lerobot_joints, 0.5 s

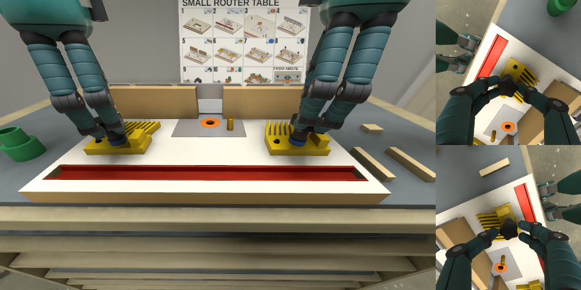R joints 84 56 -56 129 -94 99 108, 365 -121 97, 0 0 -100, -94 33 0, 33, tips 0 -25 145, 12 24 147, -12 25 147. L joints 109 68 -90 131 -88 74 113, 368 150 87, 0 0 -100, 89 46 0, 26, tips 0 22 145, 12 -22 146, -12 -20 146. Torso joints 432. Base. Head 0 38. Camera 189 0 180, 79 0 -62, 0 -100 0
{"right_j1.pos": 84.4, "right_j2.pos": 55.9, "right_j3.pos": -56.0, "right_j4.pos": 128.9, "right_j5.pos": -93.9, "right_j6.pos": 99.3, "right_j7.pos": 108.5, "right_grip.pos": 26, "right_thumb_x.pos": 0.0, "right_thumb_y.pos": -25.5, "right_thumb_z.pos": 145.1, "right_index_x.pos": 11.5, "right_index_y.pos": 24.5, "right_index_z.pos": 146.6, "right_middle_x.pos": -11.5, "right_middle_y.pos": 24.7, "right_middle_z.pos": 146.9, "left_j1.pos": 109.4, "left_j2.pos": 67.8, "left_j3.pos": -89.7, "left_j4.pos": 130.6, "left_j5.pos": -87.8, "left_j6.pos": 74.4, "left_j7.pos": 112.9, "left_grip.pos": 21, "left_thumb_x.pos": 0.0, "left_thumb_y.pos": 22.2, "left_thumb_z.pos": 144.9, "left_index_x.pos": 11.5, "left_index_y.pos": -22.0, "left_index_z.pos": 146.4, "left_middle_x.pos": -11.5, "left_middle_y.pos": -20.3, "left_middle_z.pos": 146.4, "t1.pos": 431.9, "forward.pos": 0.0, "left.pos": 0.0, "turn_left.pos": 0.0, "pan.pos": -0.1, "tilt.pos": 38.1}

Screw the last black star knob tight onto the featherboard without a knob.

{"right_j1.pos": 85.5, "right_j2.pos": 56.1, "right_j3.pos": -57.2, "right_j4.pos": 128.8, "right_j5.pos": -93.6, "right_j6.pos": 98.5, "right_j7.pos": 40.6, "right_grip.pos": 27, "right_thumb_x.pos": 0.0, "right_thumb_y.pos": -26.4, "right_thumb_z.pos": 145.1, "right_index_x.pos": 11.5, "right_index_y.pos": 24.7, "right_index_z.pos": 146.6, "right_middle_x.pos": -11.5, "right_middle_y.pos": 25.8, "right_middle_z.pos": 146.9, "left_j1.pos": 108.5, "left_j2.pos": 67.7, "left_j3.pos": -88.6, "left_j4.pos": 130.6, "left_j5.pos": -88.3, "left_j6.pos": 75.2, "left_j7.pos": 49.6, "left_grip.pos": 9, "left_thumb_x.pos": 0.0, "left_thumb_y.pos": -3.0, "left_thumb_z.pos": 134.0, "left_index_x.pos": 11.5, "left_index_y.pos": -1.0, "left_index_z.pos": 139.4, "left_middle_x.pos": -11.5, "left_middle_y.pos": -1.3, "left_middle_z.pos": 139.4, "t1.pos": 431.7, "forward.pos": -0.1, "left.pos": 0.1, "turn_left.pos": 0.0, "pan.pos": -0.1, "tilt.pos": 38.0}
